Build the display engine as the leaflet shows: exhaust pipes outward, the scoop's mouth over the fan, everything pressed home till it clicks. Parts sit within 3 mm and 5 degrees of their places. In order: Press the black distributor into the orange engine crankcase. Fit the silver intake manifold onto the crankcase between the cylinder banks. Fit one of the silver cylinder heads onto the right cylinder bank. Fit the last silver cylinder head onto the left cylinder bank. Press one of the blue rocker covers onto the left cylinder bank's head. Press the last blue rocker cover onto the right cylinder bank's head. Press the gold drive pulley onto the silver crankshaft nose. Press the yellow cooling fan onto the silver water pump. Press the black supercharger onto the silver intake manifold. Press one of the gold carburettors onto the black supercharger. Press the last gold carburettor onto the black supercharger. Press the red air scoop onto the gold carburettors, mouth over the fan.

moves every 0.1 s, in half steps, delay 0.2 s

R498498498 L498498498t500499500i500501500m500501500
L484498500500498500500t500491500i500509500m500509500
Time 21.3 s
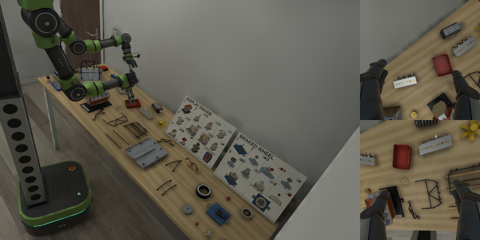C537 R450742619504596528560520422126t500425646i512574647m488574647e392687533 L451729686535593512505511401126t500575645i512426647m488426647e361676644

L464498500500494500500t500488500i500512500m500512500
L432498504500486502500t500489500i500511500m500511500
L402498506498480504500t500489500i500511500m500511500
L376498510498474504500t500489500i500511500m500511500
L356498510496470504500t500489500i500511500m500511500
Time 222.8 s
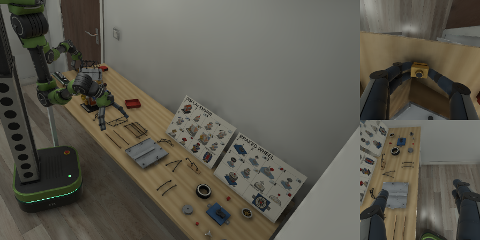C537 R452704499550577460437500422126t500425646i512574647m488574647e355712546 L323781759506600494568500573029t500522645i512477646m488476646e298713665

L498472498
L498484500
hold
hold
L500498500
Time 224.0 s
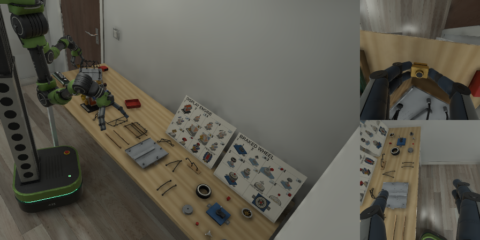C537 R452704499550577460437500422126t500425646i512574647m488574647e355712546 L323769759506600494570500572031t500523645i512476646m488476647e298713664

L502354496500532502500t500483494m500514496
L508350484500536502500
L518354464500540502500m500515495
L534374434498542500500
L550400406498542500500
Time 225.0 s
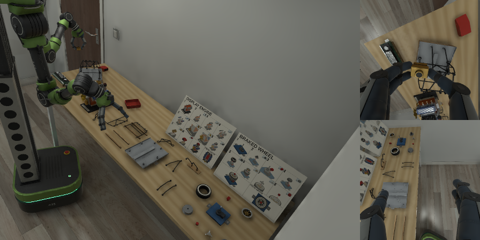C537 R452704499550577460437500422126t500425646i512574647m488574647e355712546 L336723736500600494597501526028t500522645i512477646m488476647e299713663

L576502360496546500500
L574502360496546500500
L574502360498546500500
L576500360498544500500
L576500360498544500500
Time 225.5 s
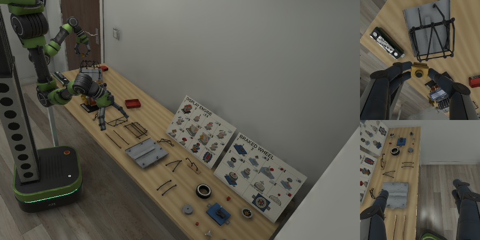C537 R452704499550577460437500422126t500425646i512574647m488574647e355712546 L353723706497600494600503491028t500522645i512477646m488476647e293713652

L576500360498544498500
L574502362498542498500
L574502360496540500500
L574502360496540500500
L576502360496540500500
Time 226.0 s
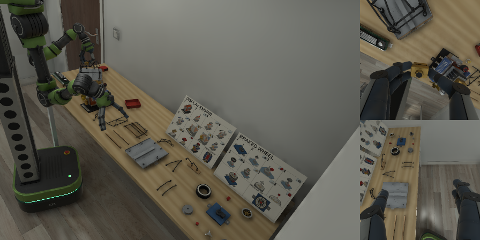C537 R452704499550577460437500422126t500425646i512574647m488574647e355712546 L368723679494600496593504463028t500522645i512477646m488476647e291713653

L574508364498538500500
L562530382498534500500
L548552406498530498500
L528560442496522498500
L512556474496514498500
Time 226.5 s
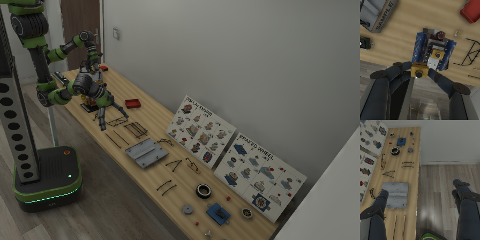C537 R452704499550577460437500422126t500425646i512574647m488574647e355712546 L385726648491600498577505436028t500522645i512477646m488476647e302713657

L500542494
L498532500
L498518500500502500500
L498510500
hold
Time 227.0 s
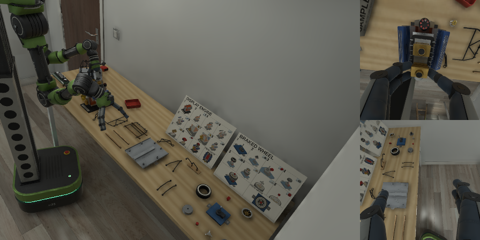C537 R452704499550577460437500422126t500425646i512574647m488574647e355712546 L388735642492600497571504430028t500522645i512477646m488476647e301713657

L498500500500500498500
hold
hold
hold
hold
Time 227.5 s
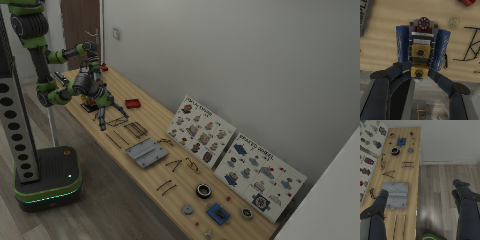C537 R452704499550577460437500422126t500425646i512574647m488574647e355712546 L388737642492600497571504429028t500522645i512477646m488476647e300713657

L498500502
hold
hold
L496498502
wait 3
L496502500
L494502500
L494504500
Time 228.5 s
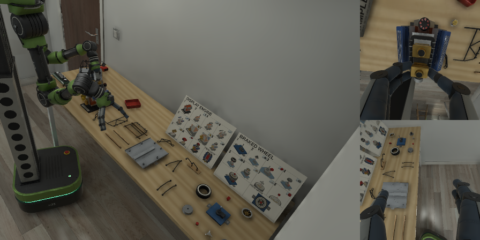C537 R452704499550577460437500422126t500425646i512574647m488574647e355712546 L388737642492600497571504429028t500522645i512477646m488476647e300713657

L496504500
L498506500
L498506502
L498506502
L496508502
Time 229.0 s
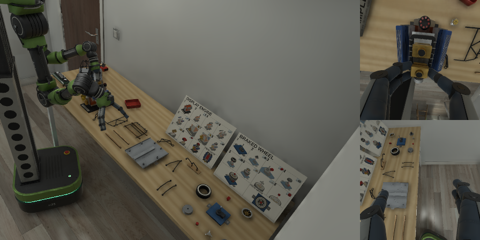C537 R452704499550577460437500422126t500425646i512574647m488574647e355712546 L388738642492600497571504429028t500522645i512477646m488476647e299713657

L496508500
L496510500
hold
hold
L498512502t500481493i500516495m500516495
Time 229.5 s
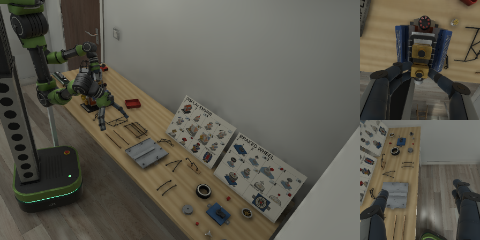C537 R452704499550577460437500422126t500425646i512574647m488574647e355712546 L388739642492600497571504429028t500522645i512477646m488477646e299713657

L498514502t500475489i500521493m500521493
L498520502m500522493
L496524502t500475489i500522492
L496528502i500521493
L496528502
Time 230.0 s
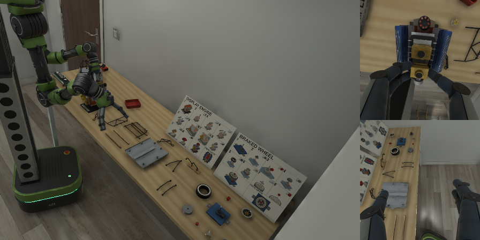C537 R452704498550577460437500422126t500425646i512574647m488574647e355712546 L388739642492600497571503429027t500521644i512477646m488476646e299713657

L496528502
hold
hold
hold
L498508502
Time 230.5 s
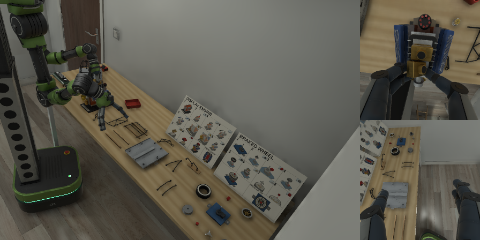C537 R452704499550577460437500422126t500425646i512574647m488574647e355712546 L387741642492600498571504429018t500516642i512481644m488481645e298713657

L498500502
L498496502
L498492502
hold
L498492502
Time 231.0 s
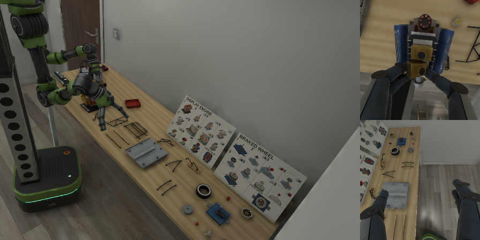C537 R452704499550577460437500422126t500425646i512574647m488574647e355712546 L388741642492600498571504429018t500516643i512481645m488481646e298713657

Lt500482492m500506498
Lt500492496i500515494m500498501
Lt500498501i500505499m500498502
Lt500505504i500498503m500497503
Lt500507505i500495503m500495503
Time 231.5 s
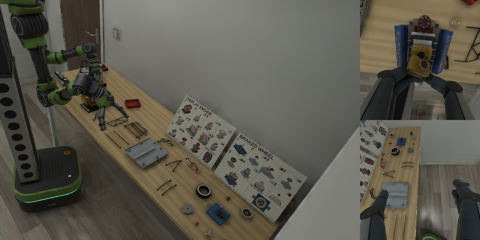C537 R452704499550577460437500422126t500425646i512574647m488574647e355712546 L388740642492600497571504429000t500503637i512494641m488495641e298713657

Lt500515506i500489504m500488504
Lt500514505m500490503
Lt500516505
L500498498t500517506i500497501m500497501
L500496498t500518506
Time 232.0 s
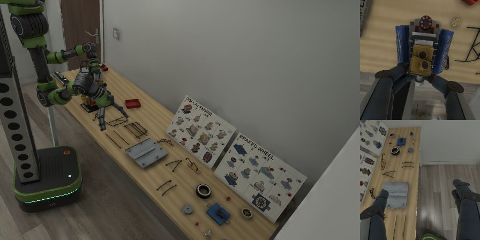C537 R452704499550577460437500422126t500425646i512574647m488574647e355712546 L387740643492600497571504429009t500509641i512483646m488483646e298713657

Lt500519506
Lt500509502
Lt500497499
Lt500493498
hold
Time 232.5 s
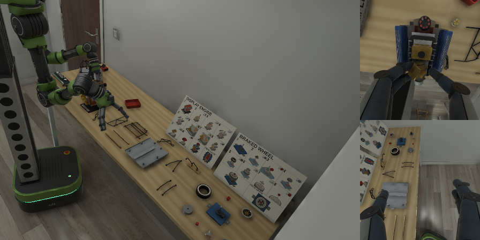C537 R453704498550577460437500422126t500425646i512574647m488574647e355712546 L388739642492600497571504429026t500525647i512482646m488482646e299713657

hold
hold
hold
L498498500t500498500
L498496502
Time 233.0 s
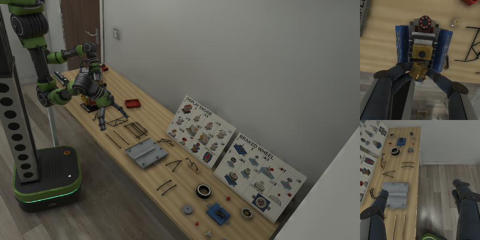C537 R452704499550577460437500422126t500425646i512574647m488574647e355712546 L388739643492600497571504429021t500520646i512482646m488482646e299713657

L498494502t500499500
L498494502
L498494500
L498492500
hold
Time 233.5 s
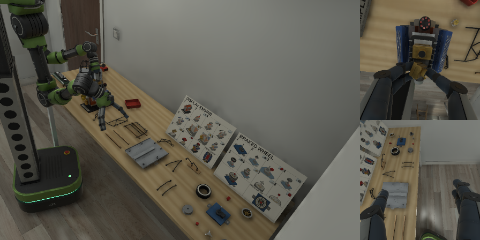C537 R452704499550577460437500422126t500425646i512574647m488574647e355712546 L388738643492600497571504429020t500519646i512482646m488482646e299713657

hold
hold
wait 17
Lt500499499
Lt500495498i500503499m500503499
Lt500492497i500505498m500505498
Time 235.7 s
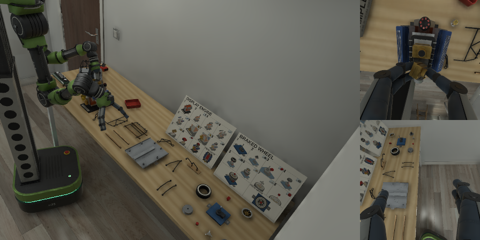C537 R452704499550577460437500422126t500425646i512574647m488574647e355712546 L388738643492600497571504429020t500519646i512482646m488482646e299713657

hold
Li500506498
Lt500496499m500502500
hold
hold
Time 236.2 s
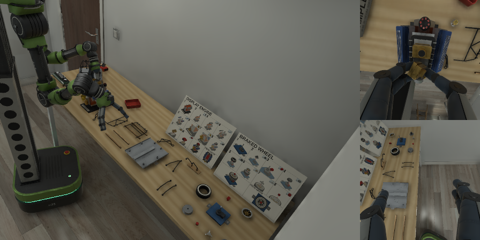C537 R452704499550577460437500422126t500425646i512574647m488574647e355712546 L388738643492600497571504429015t500516644i512483646m488485645e299713657

L496492502t500495499
L494482504
L478468518498496496500
L458462538494492492500
L426472568490484486500
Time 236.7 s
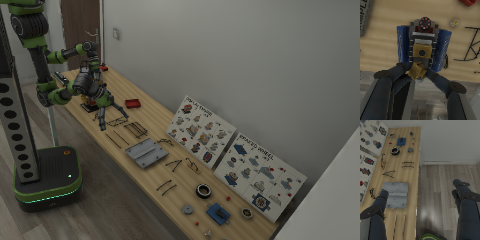C537 R452704499550577460437500422126t500425646i512574647m488574647e355712546 L387737643492600497571504429014t500516645i512483646m488486645e300713657

L404494588486478480500
L400540588484472476500
L414584576482468472500
L434622556482468472500
L450640542482468472500
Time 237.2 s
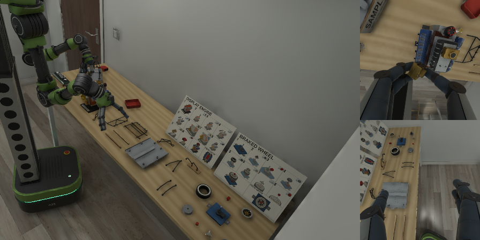C537 R452704499550577460437500422126t500425646i512574647m488574647e355712546 L373734656504599489578490439014t500516645i512483646m488486645e280712652

L468618528488474478500
L482570516
L494528506
hold
hold
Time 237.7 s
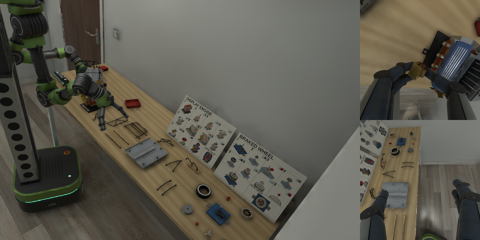C537 R452704498550577460437500422126t500425646i512574647m488574647e355712546 L364758665525595480585469458014t500516645i512483646m488486645e265704633

hold
hold
hold
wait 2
Lt500495498i500507498m500503499
hold
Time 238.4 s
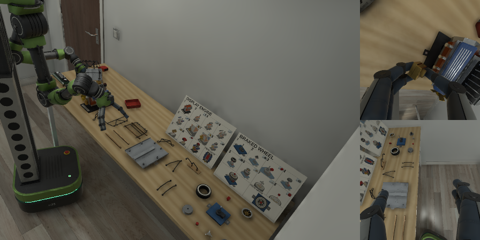C537 R452704499550577460437500422126t500425646i512574647m488574647e355712546 L364758665525595481585469458014t500515645i512483646m488486645e264704633

hold
L498502496498482494500
L498506494498464488500
L494512488496444480500
L492516488498436478500
L490520490498440480500
L490520494498448484500
L492518498500458486500
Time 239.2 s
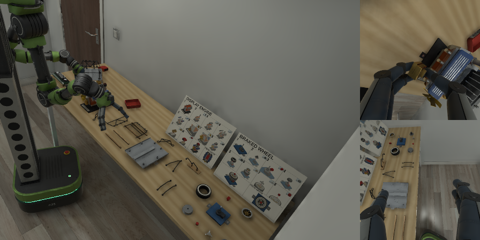C537 R452704499550577460437500422126t500425646i512574647m488574647e355712546 L364760663540591489590459488014t500515645i512483646m488486645e249697634

L494516498500468488500
L498518504
L496528510
L494538518500498498500
L494546526
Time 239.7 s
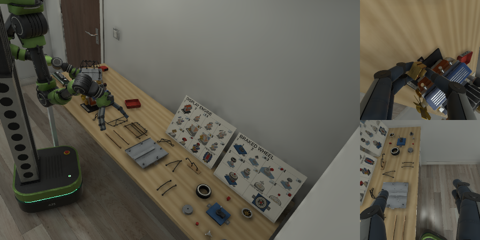C537 R452704499550577460437500422126t500425646i512574647m488574647e355712546 L363765663549587500587452511014t500515645i512483646m488486645e241694646

L494552530
L498554528
L498554520
L498548512500500498500
L498538506
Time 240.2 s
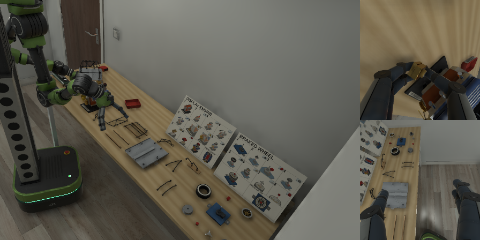C537 R452704499550577460437500422126t500425646i512574647m488574647e355712546 L362775668549587500587451511014t500515645i512483646m488486645e249697635

L496526502
L498516500t500497499i500504499m500501500
L496506500t500499500i500501500
L494500500t500501500i500499500m500499500
L492496500t500502500i500498500m500497500
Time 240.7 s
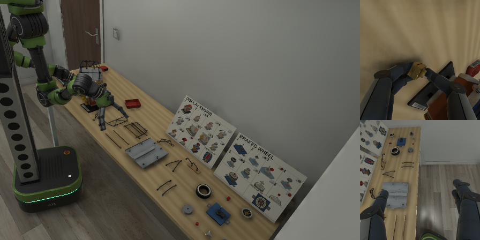C537 R452704499550577460437500422126t500425646i512574647m488574647e355712546 L362782669550587500586450511014t500516645i512483646m488486645e252699634

L492496500t500500499i500500499m500499500
L492496500t500501500i500499500m500498500
L492496500t500506500i500495500m500494500
L494494500t500511501i500489501m500489501
L494494500t500507501i500494501m500493501
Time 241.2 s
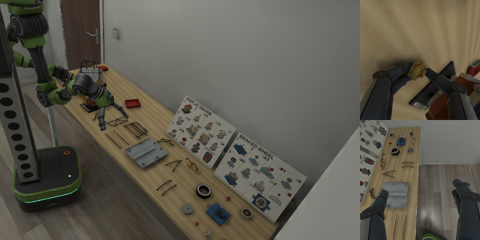C537 R452704499550577460437500422126t500425646i512574647m488574647e355712546 L360782669550587500586451511017t500517644i512481646m488484646e252698633

L492494500t500509500i500492500m500490500
L492494500i500496500m500494500
L494492500t500507500i500495500m500493500
L498486500
L500478500
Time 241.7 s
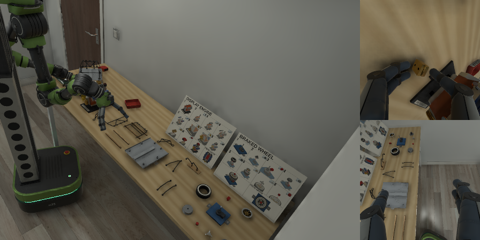C537 R452704499550577460437500422126t500425646i512574647m488574647e355712546 L359781669550587500586451511042t500530645i512471647m488472646e251697631

L500470500
L500464500
L498464502
L498466502
L498470502
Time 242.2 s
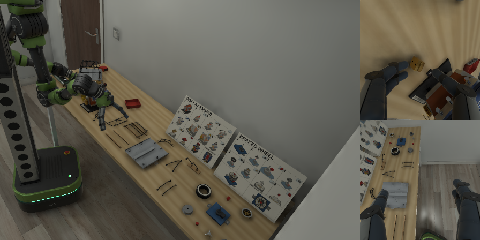C537 R452704499550577460437500422126t500425646i512574647m488574647e355712546 L359775669550587500586451511048t500533645i512469647m488469646e249695630

L500478500
L500486500
L500492500
hold
hold
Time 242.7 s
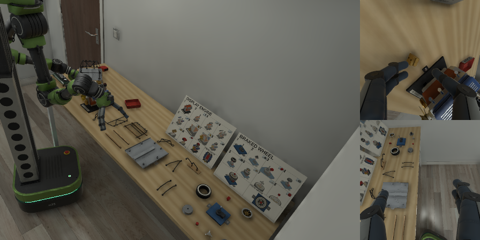C537 R452704499550577460437500422126t500425646i512574647m488574647e355712546 L359770669550587500586451511048t500533645i512469647m488469646e247694629

hold
L498502502502506508500
L500506504506512516500
L500508506510518524500
L502512506512522532500
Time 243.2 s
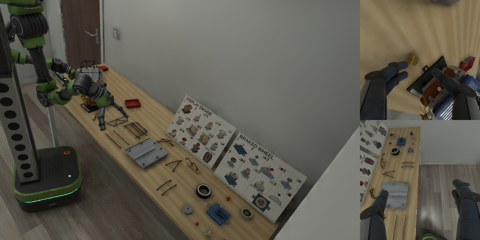C537 R452704499550577460437500422126t500425646i512574647m488574647e355712546 L359770669548588500587452509048t500533645i512468647m488469646e247694630

L502512506514524536500
L500514506514526540500
L500512506514526540500
L500512506514526538500
L500514504512524536500
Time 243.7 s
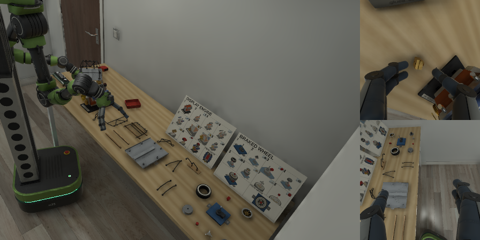C537 R452704499550577460437500422126t500425646i512574647m488574647e355712546 L359773670522597503597478487048t500533645i512468647m488468646e253700638

L500516502512522532500
L500520502508514522500
L498524502
L496522502
L496516502
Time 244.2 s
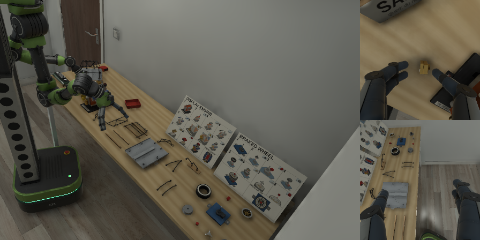C537 R452704499550577460437500422126t500425646i512574647m488574647e355712546 L359777671502600509596500473048t500533645i512468647m488468646e260705645

L494510502
L490504502
L486498502
L484492504
L484490504
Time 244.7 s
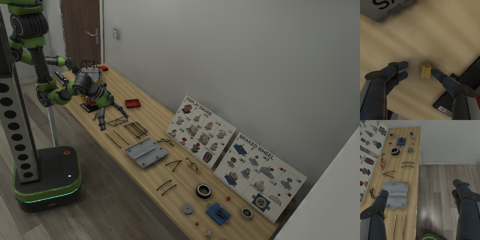C537 R452704499550577460437500422126t500425646i512574647m488574647e355712546 L358779671502600509596500473048t500533645i512468647m488468646e260704644

L482490504
L482492504
L482494506
L482494506
L484494506
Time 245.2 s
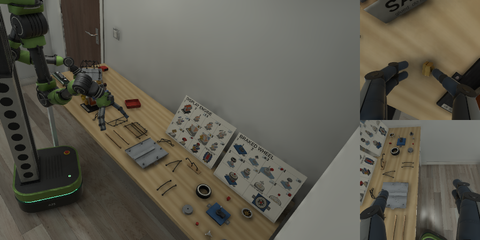C537 R452704499550577460437500422126t500425646i512574647m488574647e355712546 L354777672502600509596500473048t500533645i512468647m488468646e257703641

L484494504
L486494504t500501500i500498500m500498500
L496484500
L508474498
L518474496t500501500
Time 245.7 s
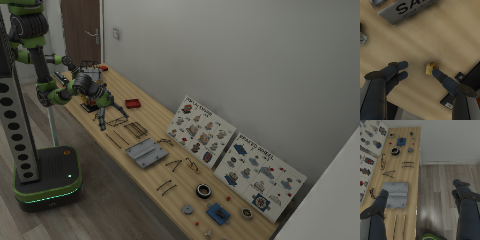C537 R452704499550577460437500422126t500425646i512574647m488574647e355712546 L351776673502600509596500473049t500534645i512468647m488468646e256702639

L524480494
hold
L508496496
hold
L500500500
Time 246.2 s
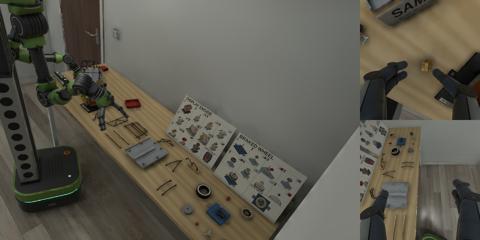C537 R452704499550577460437500422126t500425646i512574647m488574647e355712546 L355772672502600509596500473051t500534645i512467647m488467646e257703642

hold
hold
hold
hold
hold
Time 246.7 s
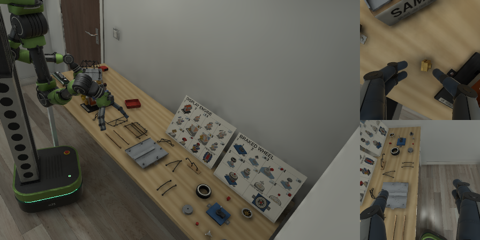C537 R452704499550577460437500422126t500425646i512574647m488574647e355712546 L355772672502600509596500473051t500534645i512467647m488467646e257703642

L502504500
L506512500
L506520500
L506524500
L502526500
L500524500
L498520500
